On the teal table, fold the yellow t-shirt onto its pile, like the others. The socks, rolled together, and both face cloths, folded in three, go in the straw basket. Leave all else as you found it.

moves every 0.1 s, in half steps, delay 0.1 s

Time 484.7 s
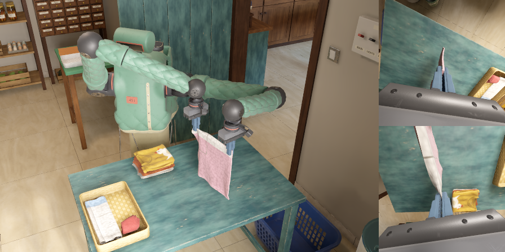C533 R508743629500600500419500441004e391644655 L544743581500600500419500441003e608726683

R491512498 L491512498
R487516497 L489516497
R484520496 L486518493
R484520492 L484522492
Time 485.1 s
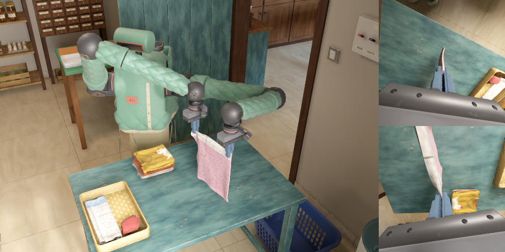C533 R507747629500600500419500441004e390645654 L543746580500600500419500441003e608727682

R481524488 L481524488e492504485
R476526487 L476526485
R470530485 L471526482
R467532481 L467530481
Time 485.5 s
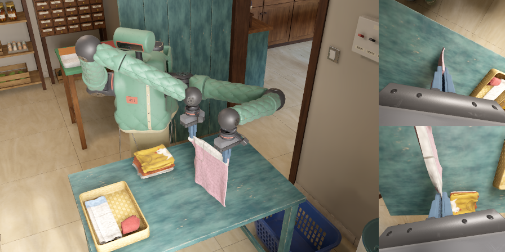C533 R503752626500600500419500441004e388647652 L539752578500600500419500441003e607727680

R464532478 L466532479
R464534478 L464534478
R464536478 L461534477
R462536478 L463534476
